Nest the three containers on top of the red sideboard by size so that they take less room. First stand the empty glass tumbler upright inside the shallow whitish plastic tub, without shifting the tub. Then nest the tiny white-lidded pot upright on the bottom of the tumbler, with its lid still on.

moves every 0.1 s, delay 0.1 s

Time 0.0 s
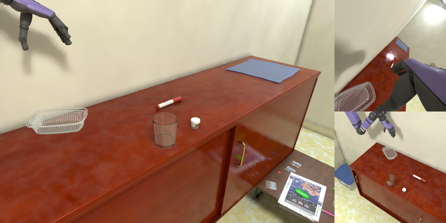C529 R409539426500600500576500565093t515490622i521603619m504605623r487605619l472601598e359551363

hold
B502500497
B506500491
B513500481
B521500471
B529501461
B536502453
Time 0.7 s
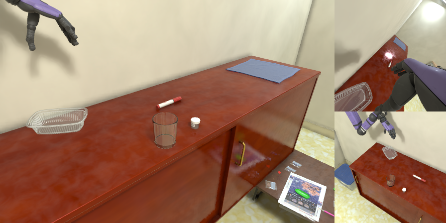C529 R419539426500600500580500561093t515490622i521603619m504605623r487605619l472601598e367551366

B542503444
B548505437
B553508430
B558512424
B562516419
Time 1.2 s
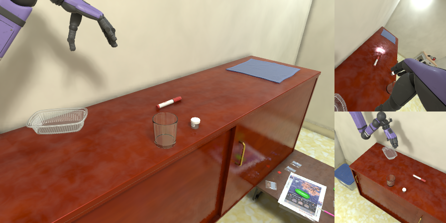C529 R453539422500600500591500542093t515490622i521603619m504605623r487605619l472601598e391551376

B565520416
B566525414
B565529413
B563533413
B560536414
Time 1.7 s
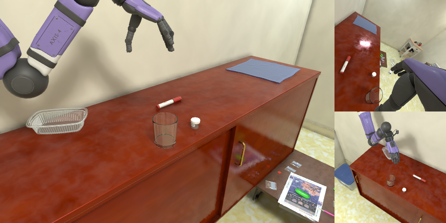C529 R495539414500600501599500514093t515490622i521603619m504605623r487605619l472601598e422551389

B555539416
B550540419
B545539424
B539538430
B532536436
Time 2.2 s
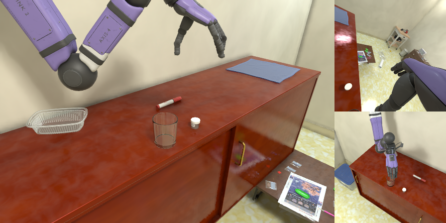C529 R526539402500600500599500485093t515490622i521603619m504605623r487605619l472601598e447551400

B526533443
B521528452
B516523461
B512518470
B508513480
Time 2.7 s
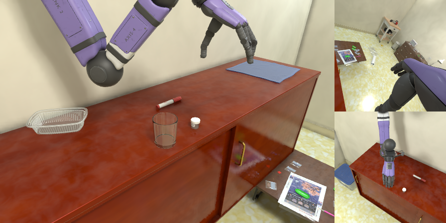C529 R538539394500600500595500468093t515490622i521603619m504605623r487605619l472601598e459551405

B504507490
hold
hold
hold
hold
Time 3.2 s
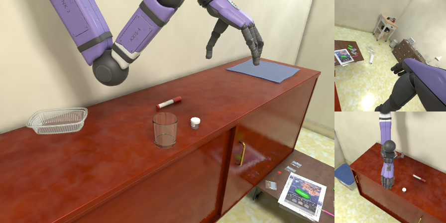C529 R540539393500600500594500465093t515490622i521603619m504605623r487605619l472602598e461551406

hold
B501501498
B502504493
B504508485
B506512477
B509516470
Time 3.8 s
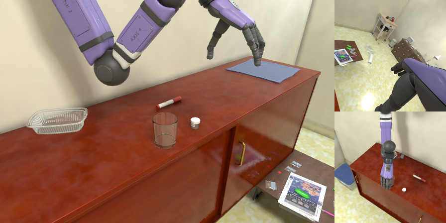C529 R541539391500600500593500462093t515490622i521603619m504605623r487605619l472602598e463551407

B511521463
B512525457
B513530450
B514535444
B515540438
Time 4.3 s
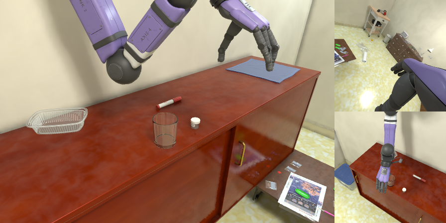C529 R547539383500600500585500448093t515490622i521603619m504605623r487605619l472602598e472551411

B515545433
B514551428
B512556424
B510561420
B507565417
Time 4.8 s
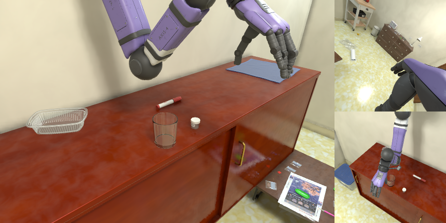C529 R553539374500600500569500428093t515490622i521603619m504605623r487605619l472602598e487551420

B504568414
B500571412
B495573410
B490574409
B486573409
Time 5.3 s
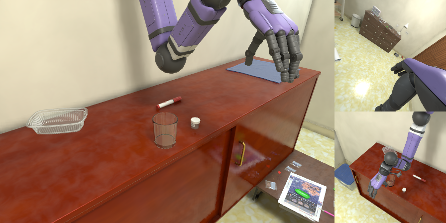C529 R555539372500600500544500410093t515490622i521603619m504605623r487605619l472602598e506551436

B481571409
B477569410
B473566412
B470561414
B468556417
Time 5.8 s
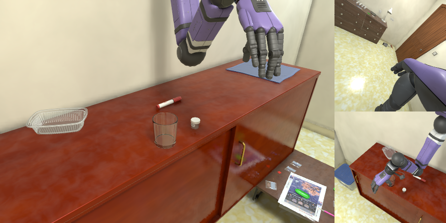C529 R549539380500600500514500401093t515490622i521603619m504605623r487605619l472601598e523551456

B468551420
B467546424
B467540428
B468535433
B470530438
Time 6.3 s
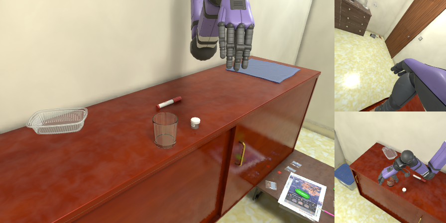C529 R540539392500600500488500401093t515490622i521603619m504605623r487605619l472602598e535551472

B472525444
B475520450
B478516457
B482513464
B486510471
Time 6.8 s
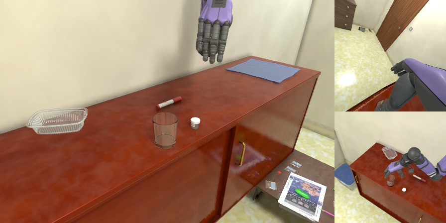C529 R532539404500600500471500404093t515490622i521603619m504605623r487605619l472601598e540551483

B489507478
B492505485
B496503492
hold
hold
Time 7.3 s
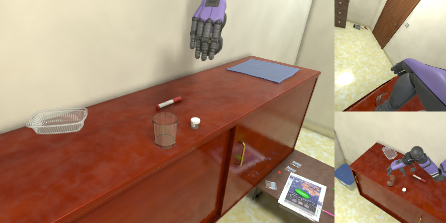C529 R529539407500600500466500406093t515490622i521603619m504605623r487605619l472602598e542551486

hold
hold
R499506494499498497500
R497513487498496494500
R489522482496497493500
R482528480494498494500
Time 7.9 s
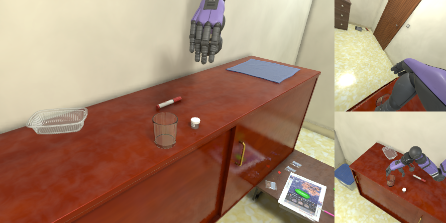C529 R529542403506600498470500405093t515490622i521603619m504605623r487605619l472602598e542552488

R473536485494502497500
R469540491496505500500
R470537500499506503500
R477531505501506504500
R481526508502506504500
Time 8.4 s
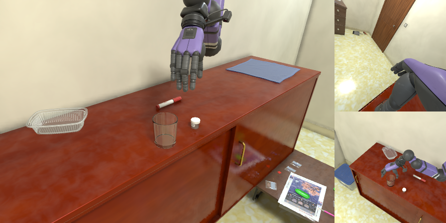C529 R516559398508599492465495406093t515490622i521603619m504605623r487605619l472602598e542555495

R483524507502505503500
R486519506502503502500e494503514
R491513505501502502500e492501508
R495508505501502501500e491500504
R500504502
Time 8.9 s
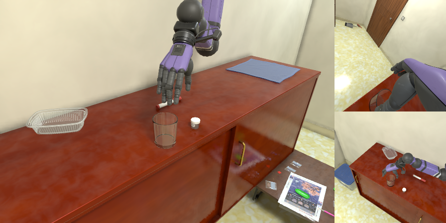C529 R509569402503600495459497409093t515490622i521603619m504605623r487605619l472602598e540556501

R500502500
hold
hold
hold
R497500500
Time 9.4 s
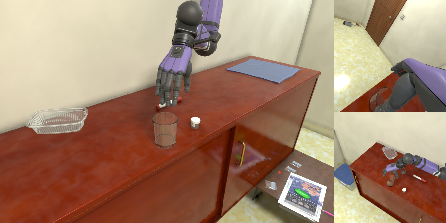C529 R509570402503600495458497409093t515490622i521603619m504605623r487605619l472602598e539556501

R493501502e506501503
R490501503e508501501
R492502505501500500500e508501499
R489502505e505499494
R490503504501500501500e504497490
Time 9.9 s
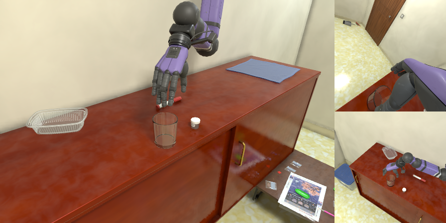C529 R505570403503600496458498409093t515490622i521603619m504605623r487605619l472602598e541556500

R491505504e503497490
R489505503501501502500e499500498
R488505502e496502508
R491507503501501501500e495503514
R495508503e494502512
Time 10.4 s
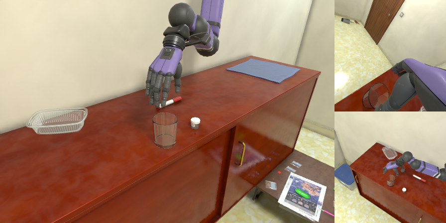C529 R500572405501600498457498410093t515490622i521603619m504605623r487605619l472602598e541556501

R499509502e494501508
R502510500e496501505
R502511500e500501504
R501510500500500500500e504501503
R502510499501500500500e505500502
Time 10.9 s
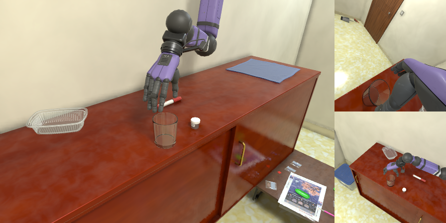C529 R500577405501600498457498410093t515490622i521603619m504605623r487605619l472602598e540557504

R500512500
R499523500501501501500
R500535501502502501500
R501538501
R499531500t500503500i500497501m500497500r500497500l500498501
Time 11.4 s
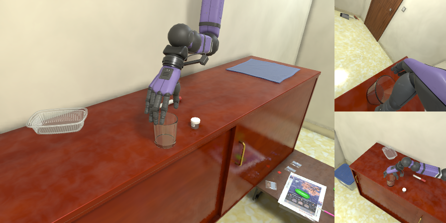C529 R500590406500600501455501411093t515490622i521603619m504605623r487605619l472602598e542557506

R500522500t500506501m500498500
R500514500t500502500i500498501m500498500r500498500l500499501
R500507500t500507501i500497501m500498500r500499500l500499500
Rt500499499i500499500l500501500
R500500500t500507501i500497501m500497500l500499500
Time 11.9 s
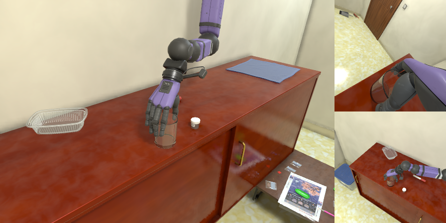C529 R500597406500600500455500411089t515496623i521600620m504602623r488602620l472599599e543557507

Rt500500499m500497500r500497500
Rt500504499i500499500m500495500r500496500l500498501
Rt500502499i500502499m500495500r500496500
Rt500504500m500495500r500496500
Rt500504500i500505499m500495500r500496500
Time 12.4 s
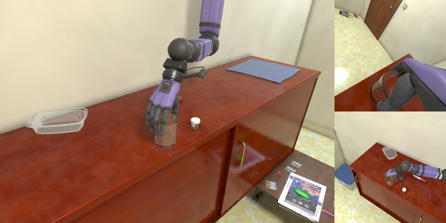C529 R500597406500600500455500411083t515500622i521600620m504596623r488597620l472598600e543557507

Rt500505500m500495500r500496500
Rm500495500r500496500l500503498
Rt500503500m500499500r500496500
Ri500498500m500499500r500499500
Rt500512500i500494502m500496500r500501500l500501500
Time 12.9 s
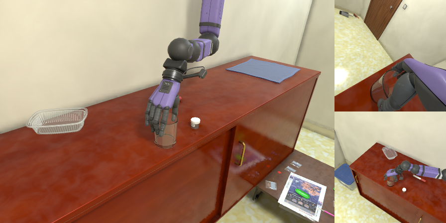C529 R500597406500600500455500411079t515504622i521603619m504593623r488592620l472601598e543557507

Rt501521499i500489503m500493500
Rt501524498i499489503m500492500
Ri499491502m500489500r500499500
Ri499491502
Rt500522497m501488499l500499501
hold
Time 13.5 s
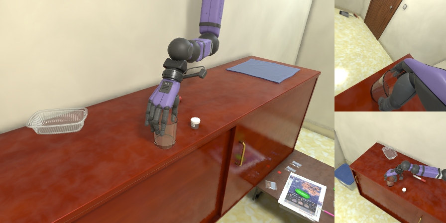C529 R500596406500600500455500411073t516508622i521598621m504593623r488592620l472601599e543557507

hold
hold
R500492501
R500483501
R497472500499501501500
R493466500500503501500
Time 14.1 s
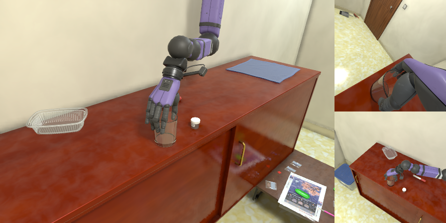C529 R500592406500600500455501411070t515509622i521595622m504592623r488592620l472600599e542557506

R483467503500504500500t500524496i500494501m500485499r500497500l500499501
R473473505500505500500
R458482509500507500500
R451489510500508500500
R444495512500509500500
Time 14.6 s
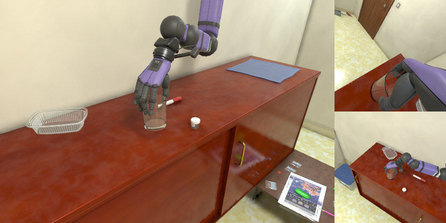C529 R487579408500600500447500415069t516509622i521593622m504592623r488591620l472599600e538556501

R444498512500510500500
R444499511500511500500
R444499512500511500500
R444499513500511501500
R444499512500511501500
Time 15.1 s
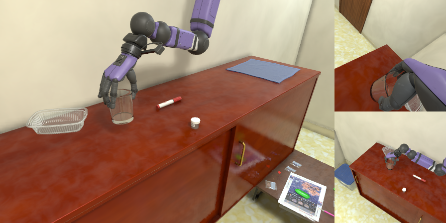C529 R459579415501600500433501426068t516509622i521593622m504592623r487591620l472599600e527552497

R445499511500511501500
R444499512500511500500
R445499512500511500500
R445499512500510501500
R446499511500509501500
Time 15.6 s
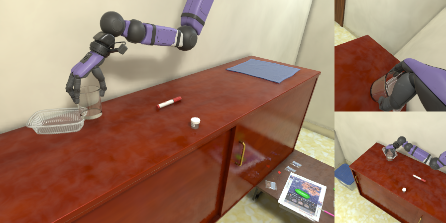C529 R432579421501600500420501440068t516509622i521593622m504592623r487591620l472599600e513546491

R449499511500508501500
R456500509500506500500
R465502508500505500500t498524496i500497501r500497500l500499501
R476506506
R486508503500502501500
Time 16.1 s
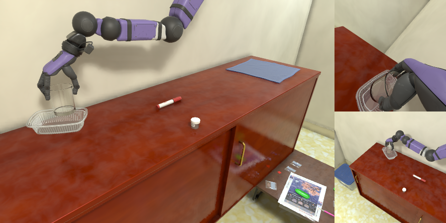C529 R409580427501600500413501450069t515509622i521594622m504592623r487591619l472598600e500537488

R494506501
hold
hold
hold
hold
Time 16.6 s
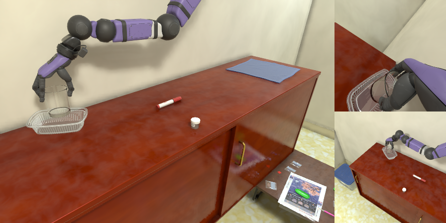C529 R407582427500600500413500451069t515509622i521594622m504592623r487591619l472598601e499537488

R500506499501500500500
R500514499
R500521499503500501500
R500522500503500501500r501496500l500499501
R500520499503500501500
R499517500502501501500
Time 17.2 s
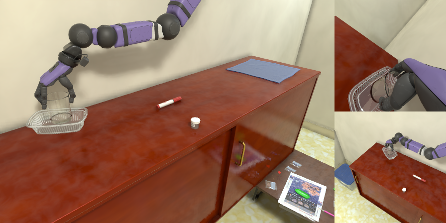C529 R407591427500600504413502451069t515509622i521594622m504592623r487591619l472597601e499536487

R499512500502500501500
R500508500
R500504500
R500504499t500518498i499497501m500489500l500499500
Rt500506500i500499500m500496500r500499500
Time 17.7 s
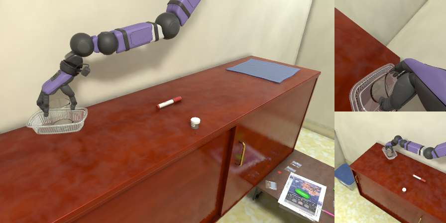C529 R407596427499600506413502451069t515509622i521594622m504592623r488591619l472596601e499535486

Rt500499500i500501500m500501500r500501500l500501500
Rt500499500i500502500m500503500r500503500l500503499
Rt500498500i500503499m500504500r500504500l500504498
Rt500497500i500504499m500504500r500505500
Rt500486500i500509497m500509500r500510500l500503498
Rt500488500i500507498m500507500
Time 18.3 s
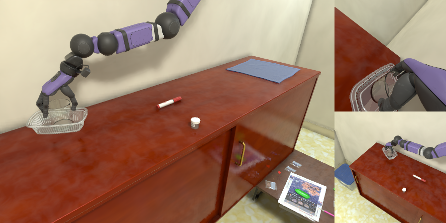C529 R407596427499600506413502451078t515504622i522598621m503597623r487595619l471600600e499535486

Ri500503499
Ri500498501l500499500
Rt500499500
Rt500499500
Rl501498501
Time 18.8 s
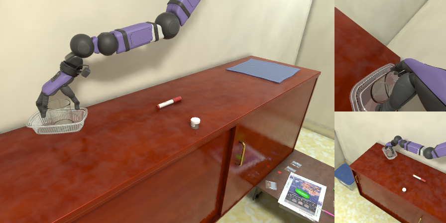C529 R407596427499600506413502451093t515493622i522601620m503603623r487603619l472600599e499535486

hold
hold
R500491500
R501482500
R502474500
R505473500t500503500i500496501m501496500r500495500l499501500
